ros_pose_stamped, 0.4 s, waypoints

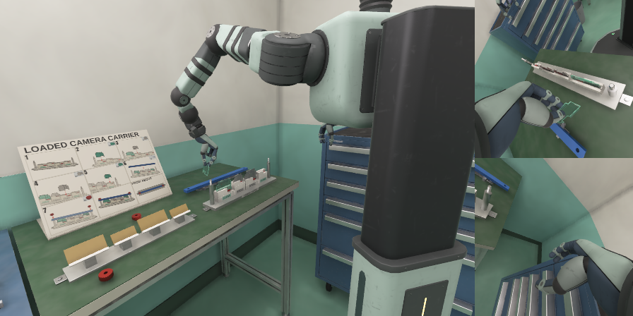R 447 -152 181, 0 0 -100, 100 0 0, 46, tips 13 10 105, 20 69 105, 5 68 105, -8 34 56. L 426 375 141, -8 22 -97, -27 93 24, 1, tips 13 -31 104, 20 -45 105, 5 -46 105, -8 -35 50. Base. Camera -467 443 391, 95 -20 -25, -22 -98 -4
right_pose: {position: {x: 0.4470, y: -0.1523, z: 0.1815}, orientation: {x: -0.707, y: -0.707, z: 0.002, w: 0.000}}
right_gripper: {position: 0.0457}
right_thumb: {thumb_x: 0.0127, thumb_y: 0.0101, thumb_z: 0.1046}
right_index: {index_x: 0.0197, index_y: 0.0685, index_z: 0.1053}
right_middle: {middle_x: 0.0051, middle_y: 0.0683, middle_z: 0.1053}
right_ring: {ring_x: -0.0083, ring_y: 0.0338, ring_z: 0.0560}
left_pose: {position: {x: 0.4263, y: 0.3751, z: 0.1406}, orientation: {x: 0.142, y: -0.983, z: -0.117, w: 0.022}}
left_gripper: {position: 0.0012}
left_thumb: {thumb_x: 0.0126, thumb_y: -0.0315, thumb_z: 0.1042}
left_index: {index_x: 0.0197, index_y: -0.0448, index_z: 0.1055}
left_middle: {middle_x: 0.0049, middle_y: -0.0457, middle_z: 0.1051}
left_ring: {ring_x: -0.0083, ring_y: -0.0348, ring_z: 0.0499}
base: {forward: 0.0000, left: 0.0000, turn_left: 0.000}

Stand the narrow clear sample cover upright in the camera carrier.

right_pose: {position: {x: 0.4468, y: -0.1519, z: 0.1816}, orientation: {x: -0.707, y: -0.707, z: 0.001, w: 0.000}}
right_thumb: {thumb_x: 0.0128, thumb_y: 0.0096, thumb_z: 0.1046}
right_index: {index_x: 0.0197, index_y: 0.0683, index_z: 0.1050}
right_ring: {ring_x: -0.0083, ring_y: 0.0336, ring_z: 0.0555}
left_pose: {position: {x: 0.4817, y: 0.3013, z: 0.1406}, orientation: {x: -0.107, y: -0.992, z: -0.071, w: 0.000}}
left_gripper: {position: 0.0000}
left_thumb: {thumb_x: 0.0129, thumb_y: -0.0366, thumb_z: 0.1033}
left_index: {index_x: 0.0199, index_y: -0.0423, index_z: 0.1044}
left_middle: {middle_x: 0.0048, middle_y: -0.0436, middle_z: 0.1041}
left_ring: {ring_x: -0.0083, ring_y: -0.0349, ring_z: 0.0499}
base: {forward: 0.0004, left: -0.0002, turn_left: 0.000}
